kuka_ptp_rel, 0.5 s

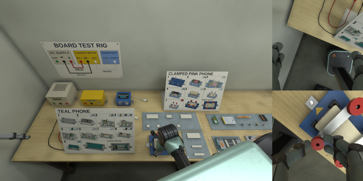R joints -24 -2 115 -1 -91 63, 286 -230 59, 0 0 -100, 45 -89 0, 23, tips 0 -21 146, 12 18 146, -12 20 146. L joints 11 49 113 52 -105 108, 466 409 309, 17 0 -98, 0 -100 0, 126, tips 0 75 145, 12 -74 147, -12 -74 147. Torso joints 879. Base. Head -20 49. Camera 126 -24 833, 62 -22 -76, -34 -94 0

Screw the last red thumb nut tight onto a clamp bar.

R: PTP_REL {A1 -0.11, A2 0.14, A3 0.09, A4 -0.04, A5 -0.03, A6 -60.45}
R: GRIP(20.6)
R: SET_thumb({thumb_x 0.0, thumb_y 1.0, thumb_z -1.2})
L: PTP_REL {A1 0.02, A2 -0.01, A3 -0.07, A4 -0.01, A5 0.02, A6 -0.05}
